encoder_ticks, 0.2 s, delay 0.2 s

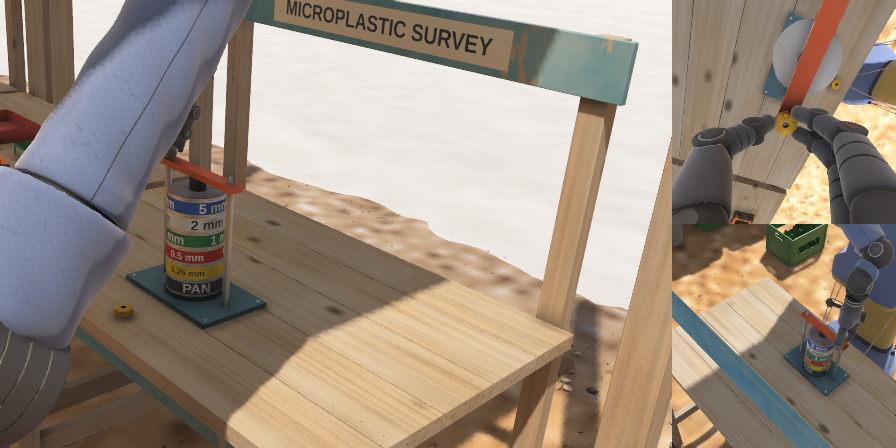R joints 138 -4 -113 87 -66 49 -11, 673 233 260, 0 0 -100, -97 -24 0, 20, tips 0 -23 175, 15 18 178, -15 22 178. Torso joints 467. Base. Camera -196 -837 652, 74 58 -36, 64 -76 9
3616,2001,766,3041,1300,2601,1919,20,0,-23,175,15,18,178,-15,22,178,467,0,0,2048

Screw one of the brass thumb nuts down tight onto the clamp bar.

3563,2013,837,3022,1199,2548,2405,5,0,-15,173,15,9,175,-15,10,174,467,0,0,2048
